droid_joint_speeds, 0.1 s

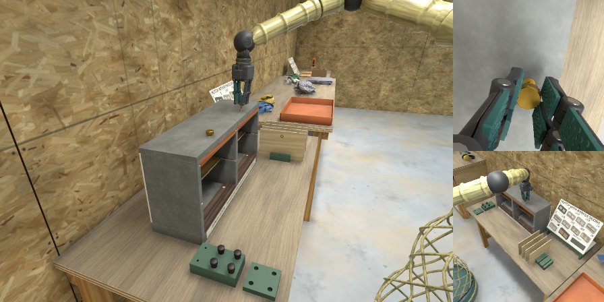R joints 122 50 40 88 112 66 -43, 819 -443 370, 4 0 -100, -93 38 -4, 22. Torso joints 796. Base. Camera 700 654 632, 15 -90 -42, -99 -16 -1

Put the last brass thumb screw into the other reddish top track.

[-0.10, -0.06, 0.00, -0.09, 0.05, 0.03, -0.05, 1.00, 0.001, 0.000, 0.000, 0.00]
